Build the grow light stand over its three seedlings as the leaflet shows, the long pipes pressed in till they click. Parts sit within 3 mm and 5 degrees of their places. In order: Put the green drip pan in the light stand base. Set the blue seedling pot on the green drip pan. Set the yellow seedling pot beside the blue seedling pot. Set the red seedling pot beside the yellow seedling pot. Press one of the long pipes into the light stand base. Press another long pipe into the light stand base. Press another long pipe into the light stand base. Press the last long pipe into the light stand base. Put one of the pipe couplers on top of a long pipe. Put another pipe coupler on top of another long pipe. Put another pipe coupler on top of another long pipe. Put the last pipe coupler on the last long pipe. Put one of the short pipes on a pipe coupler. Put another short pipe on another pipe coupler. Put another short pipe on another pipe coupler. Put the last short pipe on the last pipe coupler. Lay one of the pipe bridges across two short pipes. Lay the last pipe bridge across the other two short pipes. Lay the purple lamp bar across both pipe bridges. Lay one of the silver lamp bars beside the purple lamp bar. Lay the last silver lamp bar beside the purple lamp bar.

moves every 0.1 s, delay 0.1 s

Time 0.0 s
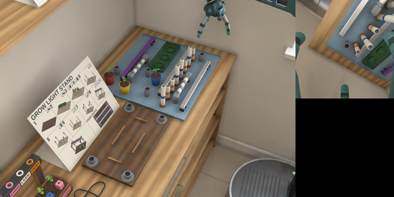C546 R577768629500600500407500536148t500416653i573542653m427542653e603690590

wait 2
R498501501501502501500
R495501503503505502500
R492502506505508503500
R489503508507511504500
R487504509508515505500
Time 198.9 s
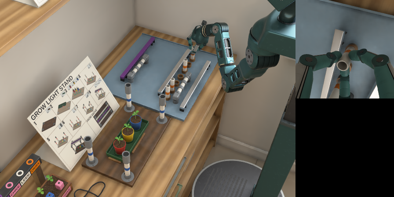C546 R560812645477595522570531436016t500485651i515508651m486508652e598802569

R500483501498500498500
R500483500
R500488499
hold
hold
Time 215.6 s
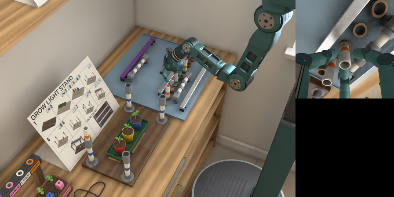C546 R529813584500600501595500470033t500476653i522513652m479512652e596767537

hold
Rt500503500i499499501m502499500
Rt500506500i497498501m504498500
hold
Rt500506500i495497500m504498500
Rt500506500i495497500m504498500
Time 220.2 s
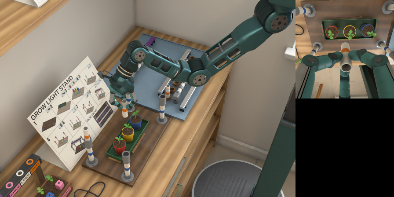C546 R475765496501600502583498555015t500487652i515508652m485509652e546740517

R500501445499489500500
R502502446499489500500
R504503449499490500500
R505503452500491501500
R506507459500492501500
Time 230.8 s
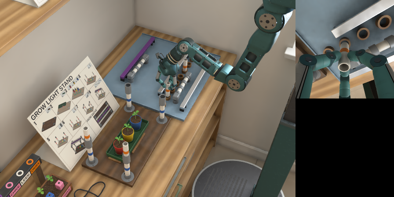C546 R523808572500600500600500504015t500484652i513507652m485508652e593766537

hold
R500499500
hold
R499497500
R495485499500499500500
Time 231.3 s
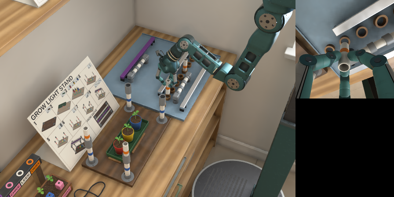C546 R523805572500600500600500504015t500484652i513507652m485508652e593766538

R489471498
R480463496500497500500
R473461494499497500500
R467461492499496500500
R463462490499495500500
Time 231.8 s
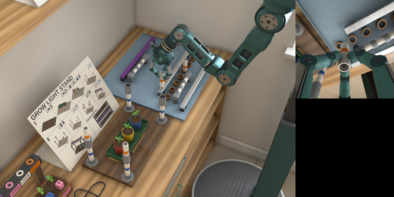C546 R514789570500600500600500508015t500484652i513507652m485508652e584763542

R460464487500495500500
R459465485499495500500
R459469482499495500500
R459472480499495501500
R459478478500495501500
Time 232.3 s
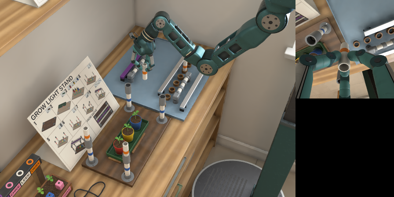C546 R493771562500600499598500517015t500484652i513507652m485508652e562753546

R461484478500495501500
R469497480500496500500
R477508484499497500500
R488510491
R495504497500499501500
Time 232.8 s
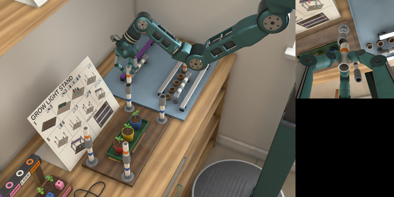C546 R477769552501600498597500524015t500484652i513507652m485508652e549743543

hold
hold
hold
R500502501
R500504501
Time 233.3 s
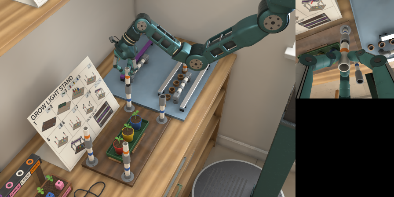C546 R476769552500600498597500525015t500484652i513507652m485508652e549743543

R501506501
R501506501499500500500
R500505501
R500505501
R500506500
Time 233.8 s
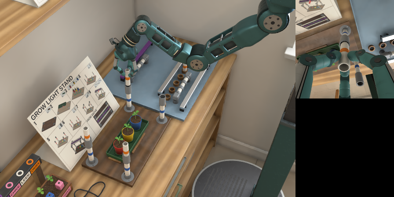C546 R476772553500600497597501525015t500484652i513507652m485508652e550744543

R500506500
R500505500
R500505500t500508496i488494493m512493493
R500506500
R500506500
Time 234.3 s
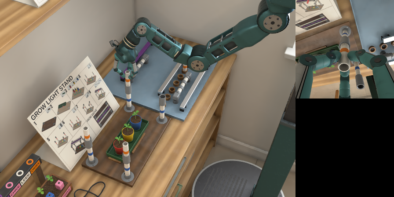C546 R476775553500600498597501525016t500484652i513507652m485509652e551745543

R500505500
R501505500
R501505500
R500505500
R499503500
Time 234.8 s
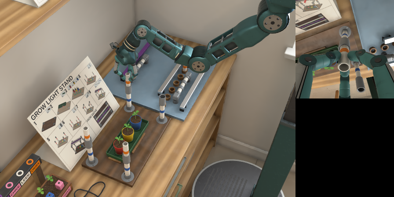C546 R476778553500600497597501525016t500483652i513507652m485509652e552746543

hold
Rt500510495i486493492m514492492
Rt500512494i484491490m516491491
R500501500t500509496i487493493m513493493
Rt500503499i496498498m504497498
Rt500499500i501500500m499500500
Rt500498500i501501500m499501500
Rt500498500i502501500m499501500
Rt500498500i502501500m498501500
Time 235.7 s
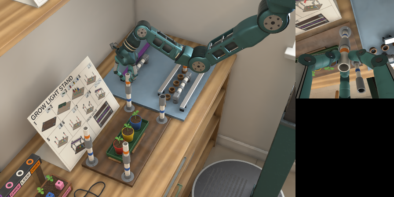C546 R476778553500600498597501525019t500482652i514508652m484509652e552746543

Rt500495500i506503500m496503500
R500500500
Rt500496500i505503500
Ri503502501
R500498500t500499501
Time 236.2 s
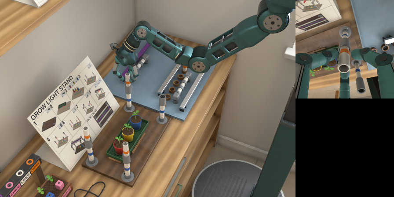C546 R476778553500600497597501525030t500477652i520511652m480512652e552746543

R500490500
R501480501
R501472502
R501470505500502500500
R503477518500506500500
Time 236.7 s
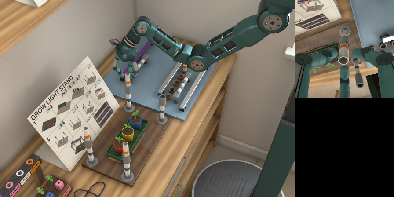C546 R477771553500600498597501525033t500476653i521512653m479512652e550744543

R507488534501511500500
R510504543501513500500
R511516544501514500500
R513527541501513500500
R513531536501512500500
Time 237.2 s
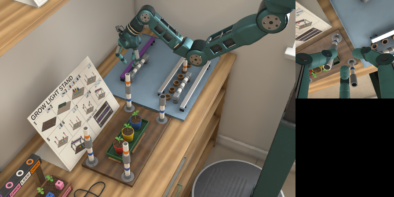C546 R480768569499600499600501507033t500476653i521512653m479512652e552743550

R511533530501510500500
R510534525501508500500
R507534518501505500500
R505531511501503500500
R502518505501502500500
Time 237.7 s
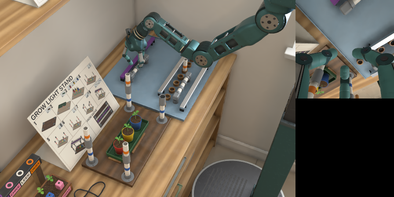C546 R486785584499600500600501491033t500476653i521512653m479512652e559748553

R501507501
hold
hold
hold
hold
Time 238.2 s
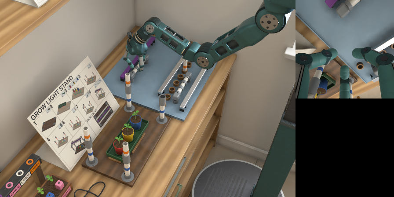C546 R486790585499600501599501489033t500476653i521512653m479512652e560749553

B499500496
B494500486
B488500470
R502499501 B481501454
R504498501 B476501441
B471502432
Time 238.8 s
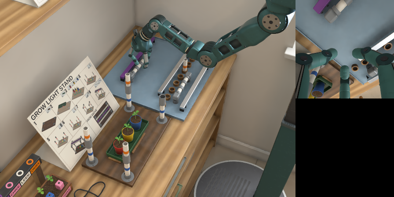C546 R494790593500600501598500482033t500476653i521512653m479512652e567749556

R502499500 B469502426
B468502424
B469502426
B471502430
B475502439
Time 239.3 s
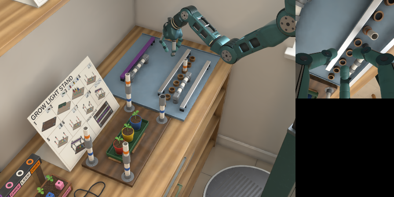C546 R532790615500600501590501457033t500476653i521512653m479512652e591749560

B479501451
B485501466
R497501500 B492500481
R497501500
R497501500
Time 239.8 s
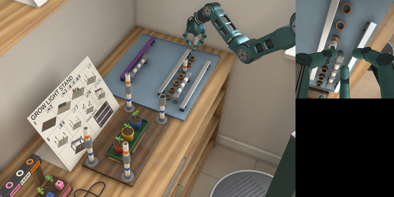C546 R557789624499600501582501443033t500476653i521512653m479512652e607749560

hold
hold
hold
hold
hold
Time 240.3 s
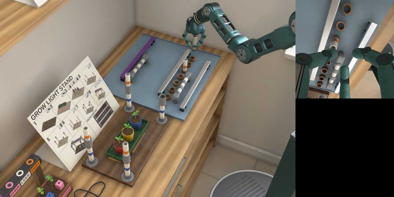C546 R556790624500600501582501443033t500476653i521512653m479512652e606749560

hold
R491512498500499500500
R482524495500498500500
R477530492500497500500
R479528493500497500500
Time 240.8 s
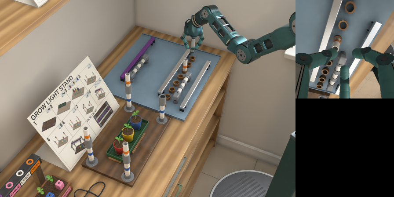C546 R553794623500600500583500444033t500476653i521512653m479512652e605749560

R487518495
R495507498
hold
hold
R501506501
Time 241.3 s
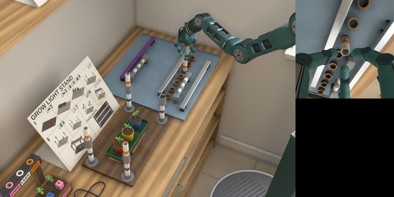C546 R547802621500600500585500447033t500476653i521512653m479512652e602748559

R501514501
R501518500
R501517500
R500516500
R500514500
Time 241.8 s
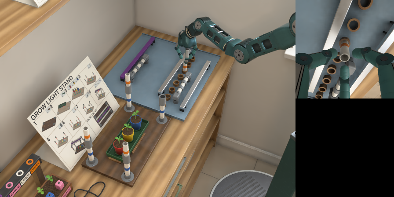C546 R547808621500600500585500447033t500476653i521512653m479512652e603748559

R500511500
R500509500
hold
R500502500
hold
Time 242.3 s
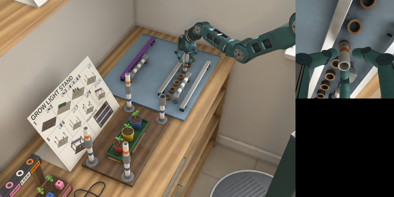C546 R547814621500600500585500447033t500476653i521512653m479512652e602747559

Rt500506500i495497500m503498501
hold
Rt500506500m504498501
Rt500506500i495497500m505497500
Rt500506500i495497500m505497500
Rt500506500i495497500m506497500
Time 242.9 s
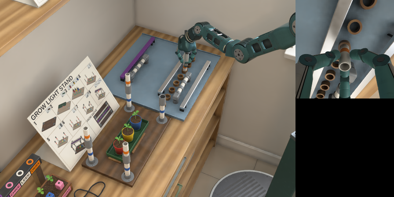C546 R547814621500600500585500447021t500483653i516509653m483510653e602747559

Rt500504498i496498498m505497498
Rt500509495i489494493m512493493
Rt500514491i482490488m519489487
Rt500516491i480489487m520488487
R500497500t500515492i481489488
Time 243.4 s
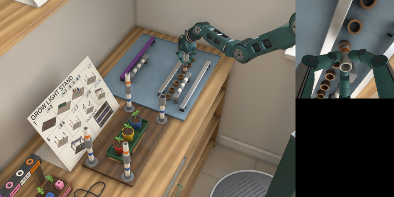C546 R547814621500600500585500447016t500486652i514508652m485509653e602747559

R500493500
R500490500
R500487500
R500485500
R500483500
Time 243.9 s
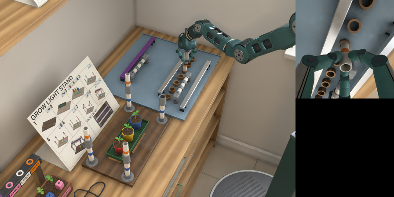C546 R547810621500600500585500447015t500486652i514508652m485508653e603748559

R500486500
R500492500
hold
hold
hold
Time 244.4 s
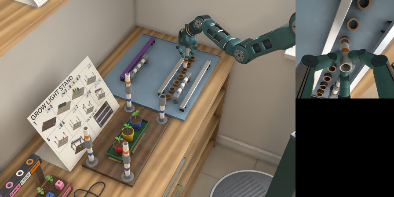C546 R547805621500600500584500447015t500486652i514508652m485508653e603748559

R492491491500497500500
R484481480500494500500
R477477471500491500500
R474478465499489499500
R473479461499488499500
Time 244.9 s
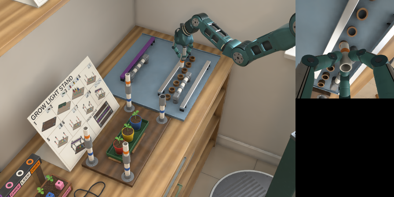C546 R541798613500600501589500455015t500486652i514508652m485508653e601749556

R473478459500487500500
R474479457500487500500
R475479455499486500500
R477480454499486499500
R479480453499486499500
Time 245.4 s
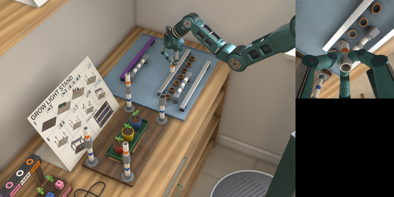C546 R527787591501600500597500477015t500486652i514508652m485508653e594749549

R480480452500486499500
R482481451500486500500
R485481451499486500500
R488482450499486499500
R489482450499486499500
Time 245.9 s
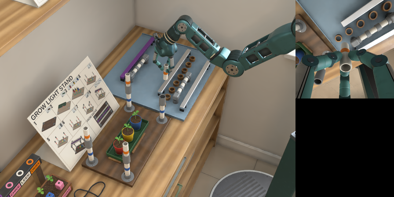C546 R518777566502600501600498502015t500486652i514508652m485508653e588749540

R491484450500486499500
R494485452500487500500
R496487454499487500500
R498492459499488499500
R499497466499490499500
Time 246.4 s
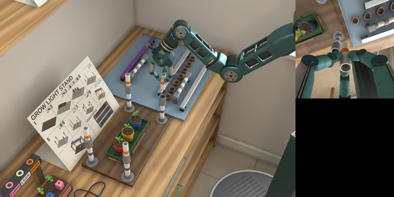C546 R514769541502600501597498526015t500486652i514508652m485508653e583748531

R500500480500494500500
R500500493
R500500500
hold
hold
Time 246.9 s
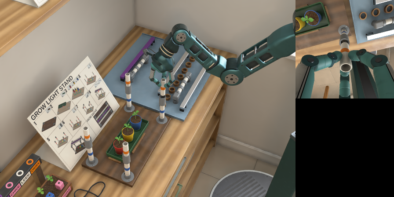C546 R514769534502600501594497533015t500486652i514508652m485508653e583748527

R500502500
R500504500
R500506501499500499500
R499506501
R499505501
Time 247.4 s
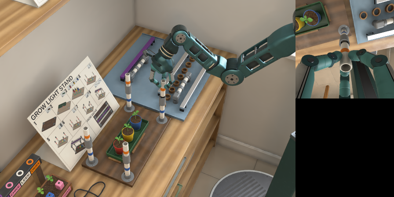C546 R514771534503600500594497533015t500486652i514508652m485508653e583749527

R500506500
R500506500
R500505500
R500505500
R501506500
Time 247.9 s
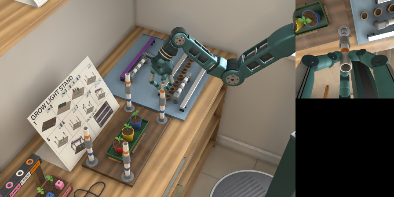C546 R514774534503600500594497533015t500486652i514508652m485508653e584749527

R501506500
R500505500t500514493m520490487
R500505500m520490487
R500506500m520490487
R500506500i481490489m520490488
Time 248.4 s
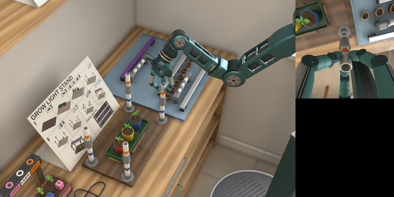C546 R514777534503600500594497533015t500486652i514508652m485508652e585750527

R500505500
R500503500m520490488
Rm520490488
Rm520490488
Rm520490488
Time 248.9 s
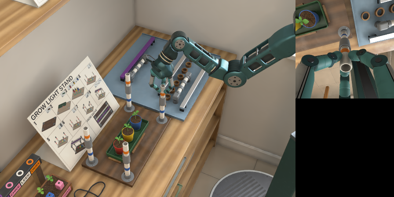C546 R514778534503600500594497533015t500486652i514508652m485508652e586751527

R499500500m520490488
Rm520490488
Rm520490488
Rm520490488
R500500500m520490488
Rm520490488
Rm520490488
Rm520490488
Rt500513494i482490489m519491489
Rt500506497i491495495m510495495
Rt500499500i500500501m500500501
Ri501500500m499500500
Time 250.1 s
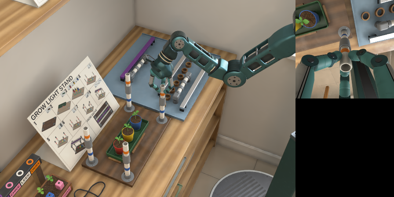C546 R514778534503600500594497533016t500485652i514508652m485509652e585751527

Rt500499500i501501500m499501500
Rt500498499i502501499m499501499
Rt500497499i503501499m498501499
Rt500492500i506504500m494504500
Ri505503500m495503500
Rm497502500
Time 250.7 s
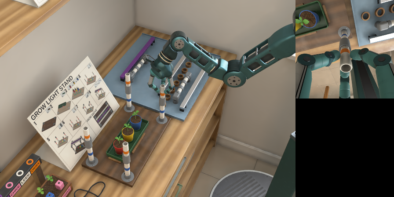C546 R514778534503600500594497533025t500480652i518511652m482511652e585751527

hold
R500494500
R501485501t500499500m499500500
R501476502500501500500t500493500i506503500m494503500
R502472504t500489500i509505500m491505500
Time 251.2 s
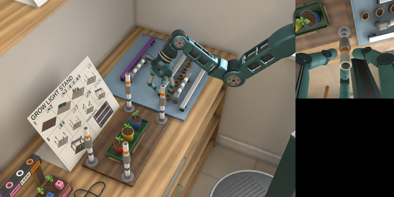C546 R514775534503600500594497533033t500475652i522513652m478512652e585750527

R505477515500506500500
R510489532500511500500
R514504543499515500500
R517514547500517501500
R519521545500517501500
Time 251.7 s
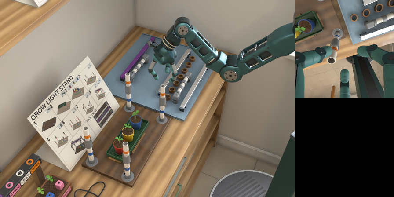C546 R517767545503600500598497520054t500465652i530517652m470517652e584748532

R520524542500516501500
R521526540500515500500
R522527538501515500500
R522529537501515500500
R523530536501515501500
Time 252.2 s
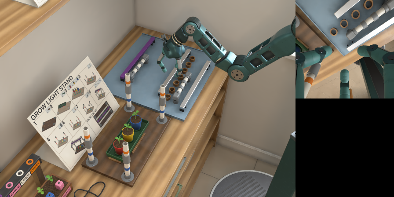C546 R528780567501600499600499491054t500465652i530518652m470518652e595754538

R524531533501514501500
R525532531501513500500
R523533527501512500500
R521533523501511501500
R517533518500509501500
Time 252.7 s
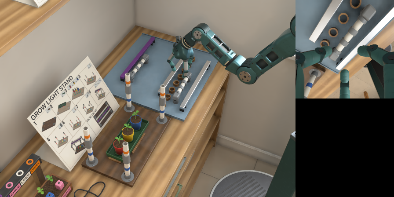C546 R540796583500600499594499467054t500465652i530518652m470518652e605759539

R512531513500507500500
R507523507
R503511503
hold
hold
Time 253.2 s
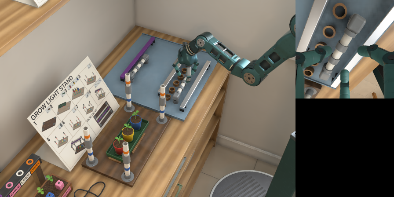C546 R545809589500600499591500458054t500465652i530518652m470518652e610761539

R500500500
R500506499501500500500
R500513499
R500518499501500500500
R500518500
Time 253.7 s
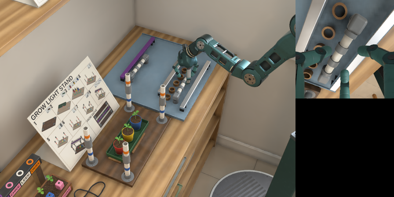C546 R545812589500600500591500458054t500465652i530518652m470518652e610761538

R500517500
R500514500
R500512500
R500509500
R500505500
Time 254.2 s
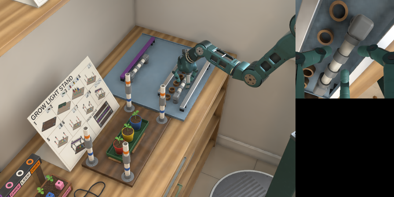C546 R545820589500600500591500458054t500465652i530518652m470518652e611761538

R500502500
hold
Rt500502500i498499500m502499500
Rt500505500i496498500m504498500
hold
